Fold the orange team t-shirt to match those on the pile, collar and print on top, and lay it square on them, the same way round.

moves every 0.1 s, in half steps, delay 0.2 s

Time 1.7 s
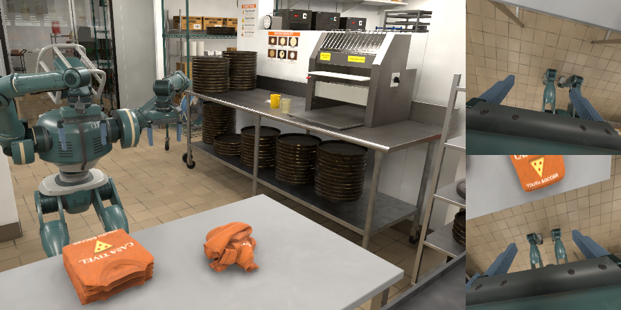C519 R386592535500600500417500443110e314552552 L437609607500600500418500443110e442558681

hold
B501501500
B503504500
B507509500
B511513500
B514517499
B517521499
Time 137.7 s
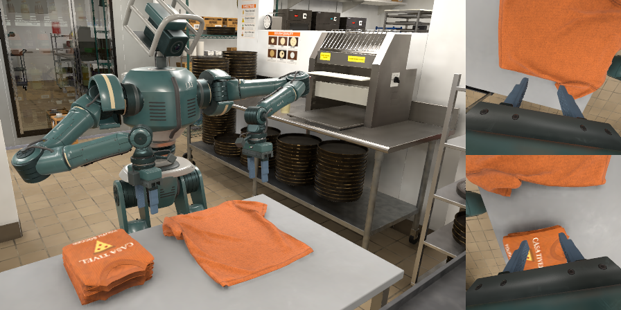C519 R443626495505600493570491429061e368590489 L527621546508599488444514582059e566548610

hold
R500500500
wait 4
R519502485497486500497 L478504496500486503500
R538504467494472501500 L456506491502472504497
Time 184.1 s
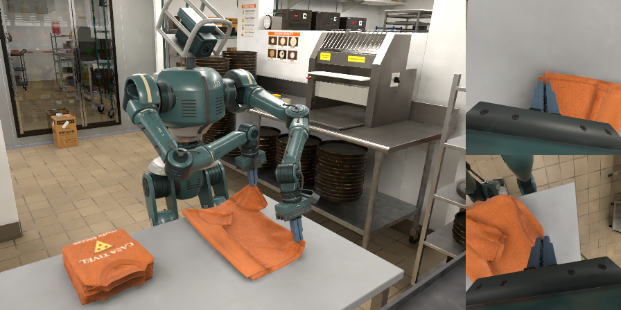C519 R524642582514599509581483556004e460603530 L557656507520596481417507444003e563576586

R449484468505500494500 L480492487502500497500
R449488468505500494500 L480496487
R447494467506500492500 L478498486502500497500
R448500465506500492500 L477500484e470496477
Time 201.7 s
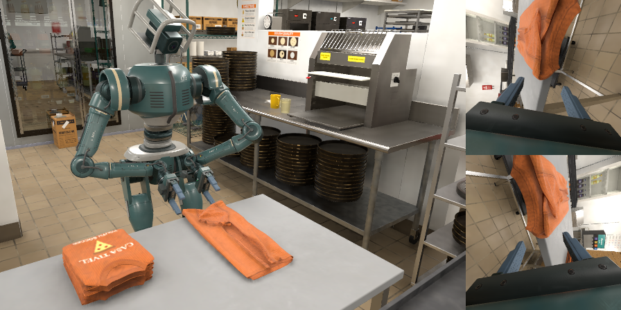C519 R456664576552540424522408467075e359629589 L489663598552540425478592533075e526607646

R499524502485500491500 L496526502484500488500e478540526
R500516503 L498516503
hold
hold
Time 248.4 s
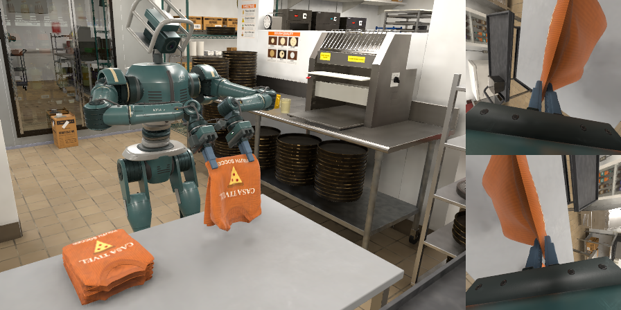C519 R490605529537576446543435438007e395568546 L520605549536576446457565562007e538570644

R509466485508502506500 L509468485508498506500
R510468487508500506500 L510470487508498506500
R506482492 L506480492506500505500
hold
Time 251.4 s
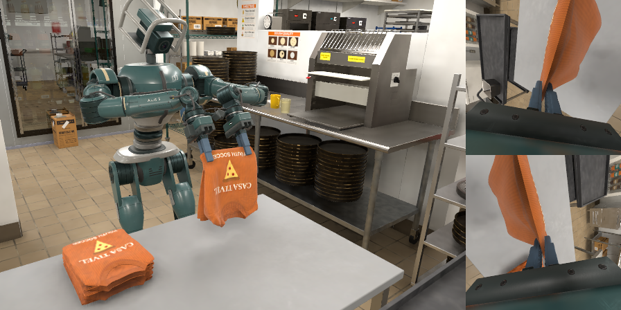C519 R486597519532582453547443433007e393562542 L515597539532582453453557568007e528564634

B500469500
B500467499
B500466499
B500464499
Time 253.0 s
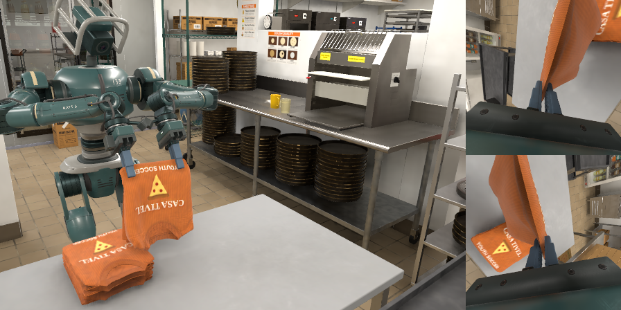C519 R434597484532582453546443432007e342563507 L464597504532582452454557568007e477562599

B500468500
B500470500
B500472499
B500474499
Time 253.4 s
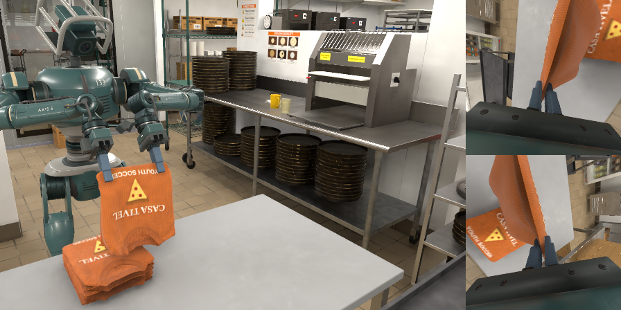C519 R422597476532582453546443432007e330563499 L451597496532582452454557568007e465562590

B500477500
B500480500
B500484500
B500487500
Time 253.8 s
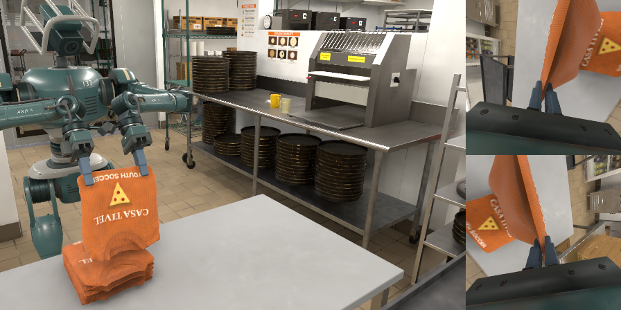C519 R412597470532582452546443432007e320563493 L442597490532582452454557568007e455562584

B500489500
B500492500
hold
hold
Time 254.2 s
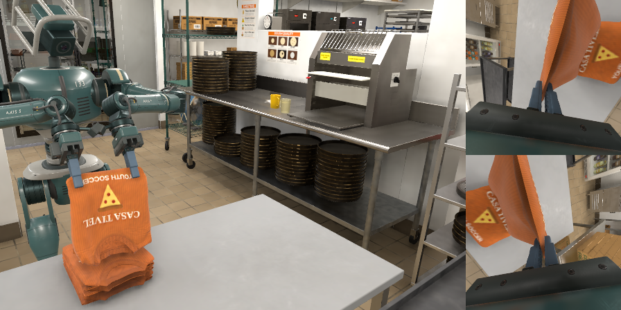C519 R407597466532582452546443432007e315563490 L437597486532582452454557568007e450562580

hold
hold
hold
hold
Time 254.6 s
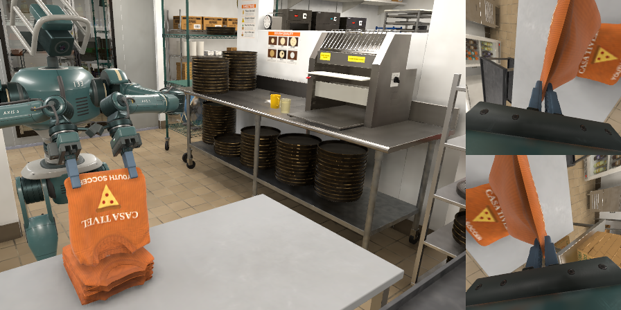C519 R407597466532582452546443432007e314563489 L436597486532582452454557568007e450562580

hold
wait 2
R509500489500498500500 L507500490500498500500
R517500475498496499500 L515500481498496499500
R520500470497494498500 L516500477497494498500
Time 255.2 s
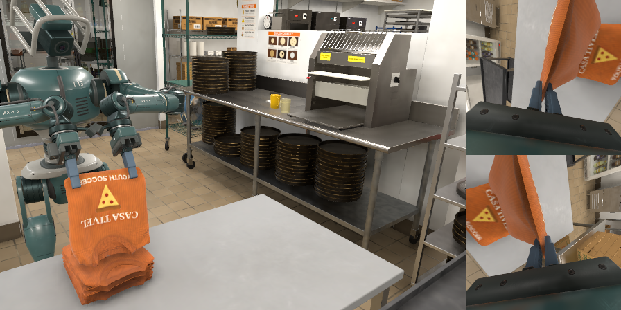C519 R407597466532582452546443432007e314563489 L436597486532582452454557568007e450562580

R520500470497494498500 L517500478497494498500
R522500471497494498500 L517500478497494498500
R522500471497494498500 L517500478497494498500
R520500470497496498500 L517502478497494498500
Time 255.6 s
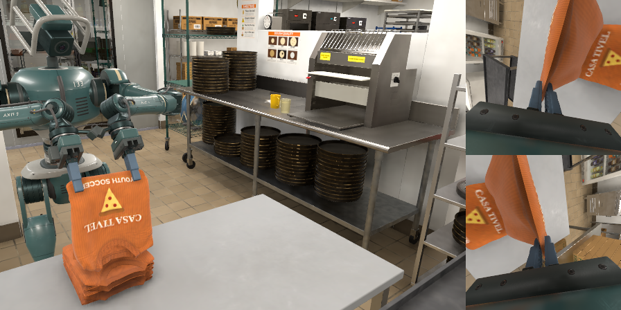C519 R411597459535580452548441435007e317563490 L440597481535580452452559565007e448562577

R520498470497496498500 L518502476497496498500
R521500473497496498500 L518502476497498498500
R520504475495498496500 L518504476497498498500
R518506476495500496500 L518506476495500496500
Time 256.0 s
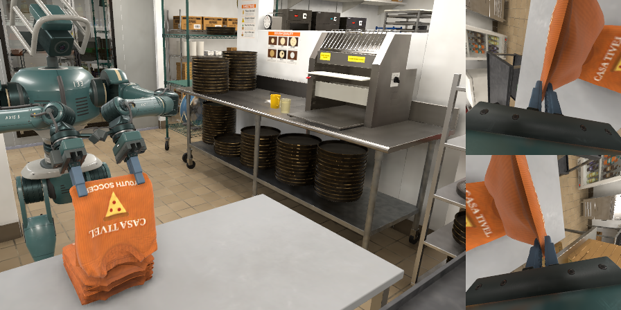C519 R416597453538579451549438438007e320564491 L444597476538579451451562561007e445563574

R518506476495500496500 L520508477496500495500
R518506476495500496500 L520506477495500496500
R517508478495500496500 L517506478495500496500
R512512484 L512512484495500496500
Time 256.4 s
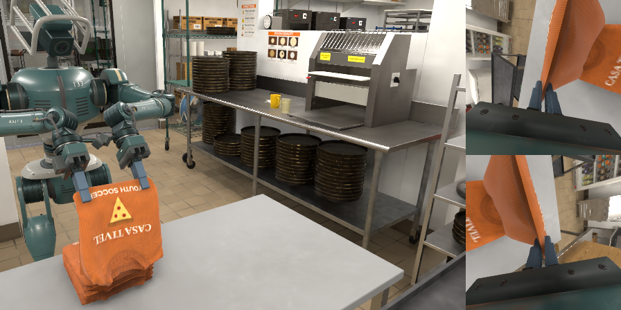C519 R420598448540576449547435441007e324565493 L448598471540576449453565560007e442564572

R508518493497500498500 L506518492
R504520495 L504520495498500499500
R500520497497500498500 L502520497498500499500
R494516508 L495518506497500498500
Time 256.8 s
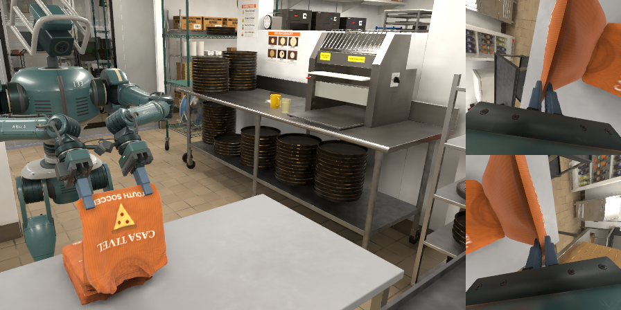C519 R422601445542574447546433442007e327566494 L450601468542574447454567558007e441565570

R487514517497500498500 L487512517497500498500
R482510524497500498500 L482508524495500496500
R480510523497500498500e467502487 L480510525e519502522
R482510524497500498500 L482512524497500498500e517502518
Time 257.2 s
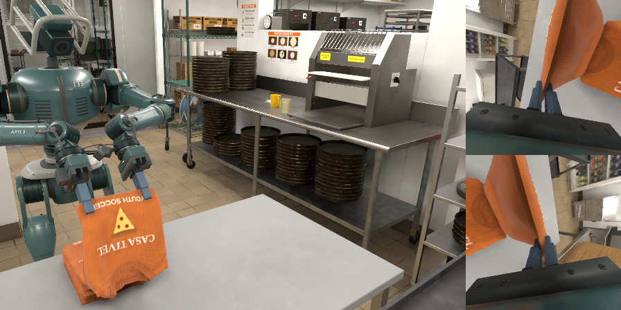C519 R421605447543572445545430444007e324569493 L449604470543572445455569556007e442568572

R482510524495500496500 L483510522497498498500e513502515
R483512522 L483512522497498498500
R485512519497498498500 L484512521497500498500
R485514519497498498500 L485514519497500498500
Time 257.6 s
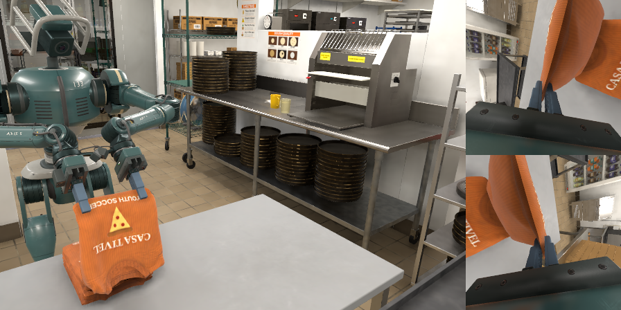C519 R416607452545569443543428446007e318570491 L445607475545569444457572554007e446569576

R484516518497500498500 L485514519497500498500
R485514519495500496500 L484514518497500498500
R484514521 L484514518497500498500
R485514519497500498500 L485514519495500496500
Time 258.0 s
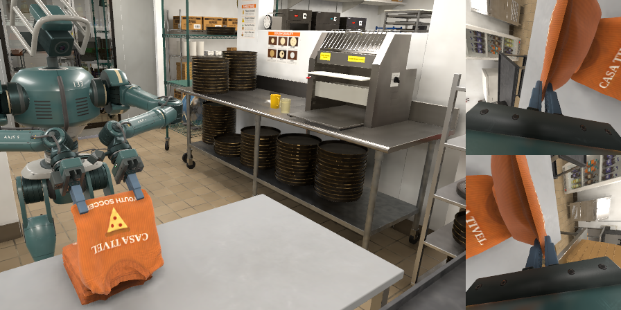C519 R413610456546567442542426448007e313572489 L441610479546567442458574552007e448570578

R487512517497500498500 L485512519
R491508511 L491508511498500499500
R496502505498500499500
R500500500
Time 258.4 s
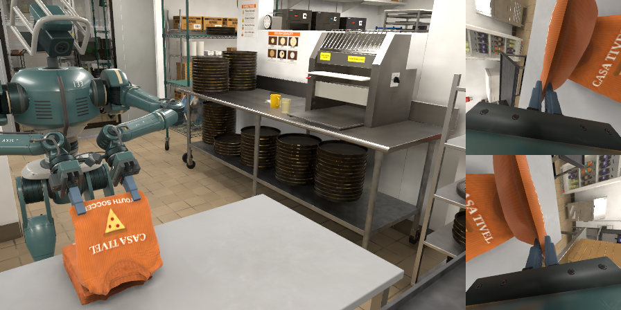C519 R410613460548565440540424449007e309575489 L438613483547565440460576550007e449573581

L500500500
hold
hold
L499500502
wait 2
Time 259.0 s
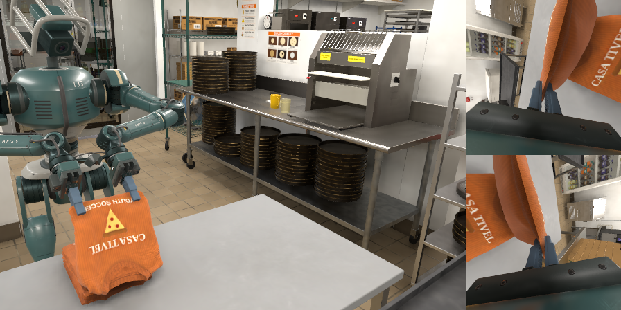C519 R410613460548564440540423450007e308575489 L438613483547565440460576551007e449573581

L500500500
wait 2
R494508508497500498500 L492508507497500498500
R489518514495500496500 L487516513495500496500
R484522518495500496500 L485522519494500495500
R485520516495500496500 L488518519494500495500
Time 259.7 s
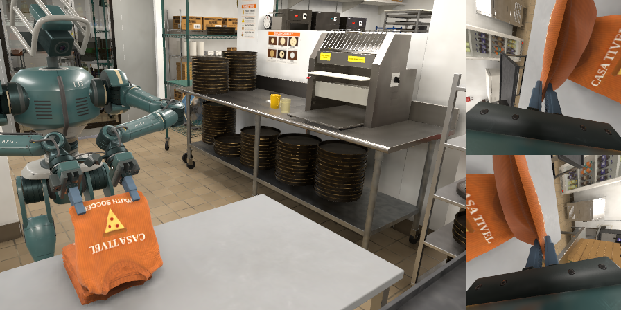C519 R410613461548563440539423450007e308576489 L437613483548564440460577550007e449573581

R487520517492500497500 L487520517495500496500
R487520517492500497500 L485520516495500496500
R487522517495500496500 L485520519495500496500
R487520517496500495500 L485520519495500496500
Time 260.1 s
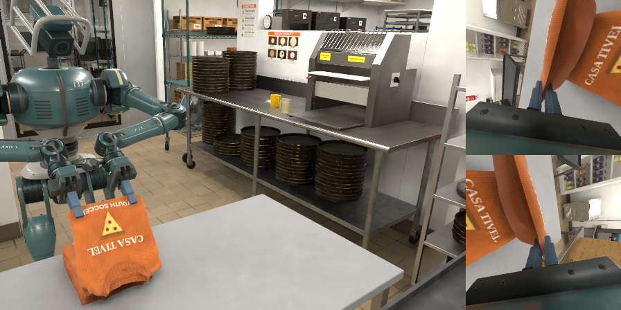C519 R407618464550560437537420453007e305580489 L434618487550560437463580547007e450577583

R485520519495500496500 L487520517494500495500
R485520519494500495500e486510502 L487522517494500495500
R487522517494500495500 L487522517494498495500
R488522516494500495500 L488522516494500495500
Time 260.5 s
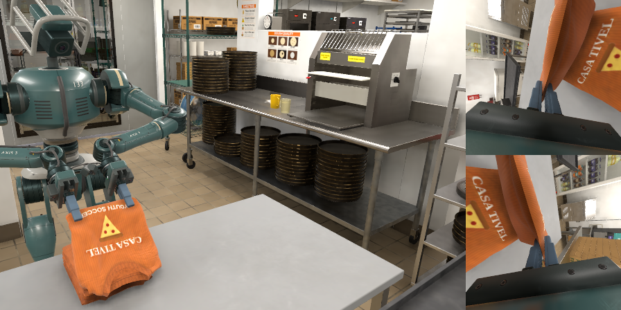C519 R404622468552556435535417456007e302583490 L431622491551556435465583544007e450580584

R488524516494500495500 L486522515494500495500
R488522516492500494500 L488520516492500494500
R488522516492500494500 L487522517492500494500
R487522517494500495500 L487522517494500495500e494514501
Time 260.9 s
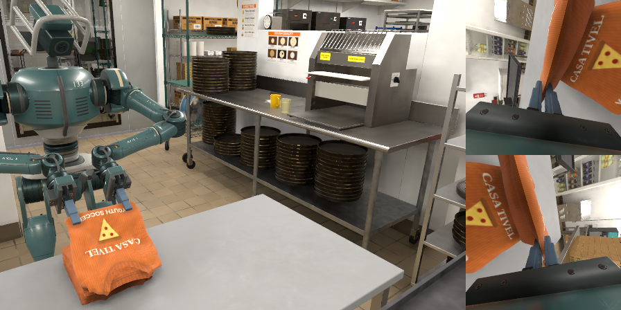C519 R401627472553551433532414460007e299587491 L429627494553551433468586540007e449584585

R487522517494500495500 L488522516494500495500e494512498
R486522515492500494500 L486522515494500495500
R486524515492500494500 L485524516494500495500
R488520516494500495500 L488522516492500494500
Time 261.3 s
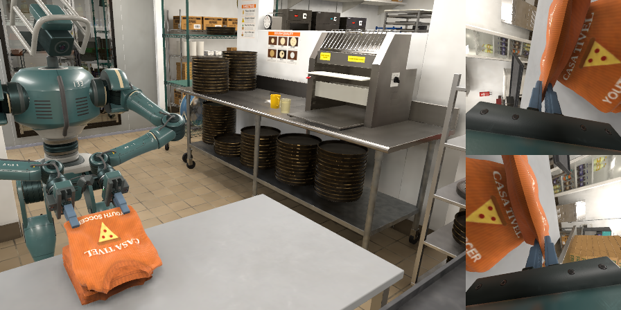C519 R398632475555546430528411464007e297591492 L426632498555545430471589535007e448588586

R489520514494500495500 L489520514493500492500
R489520514494500495500 L490518513495500494500
R490520513494500495500 L489520514494500495500
R490518513492500494500 L490518513492500494500
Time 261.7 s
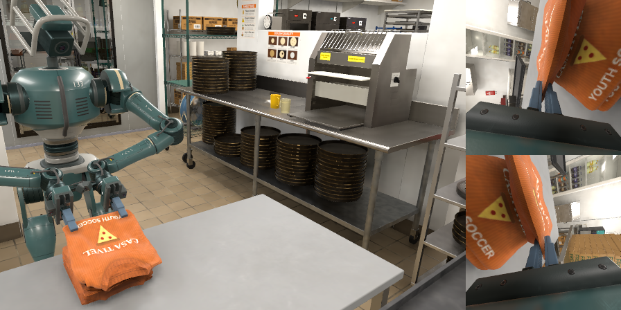C519 R395636479557540428525408469007e295596494 L423636501557540428475592531007e447592586

R490518513492500494500 L490518513494500495500
R489518514494500495500 L490518513494500495500
R490518513494500495500 L489518514494500495500
R490518513494500495500 L489520514492500494500
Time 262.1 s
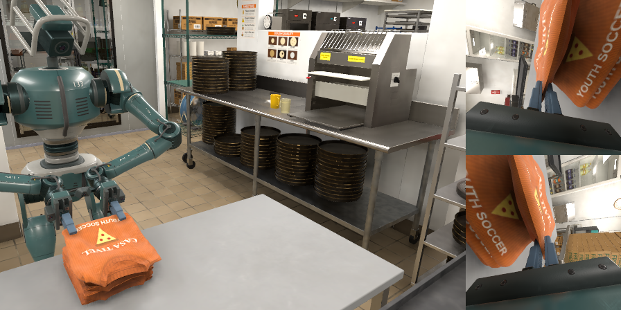C519 R393641481558534426521406473007e294600496 L421640504558534426479594527007e445596587

R491516511494500495500 L490516513492500494500
R493516512494498495500 L491516511494500495500
R493516512494498495500 L493516510495500496500
R491516511494500495500e501508506 L491516508495500496500
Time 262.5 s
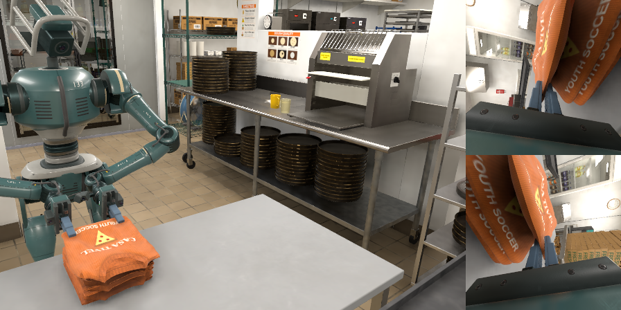C519 R391644484559529425518404477007e293603498 L419644507560528425482596522007e443600587

L494508505
L498502503
hold
hold
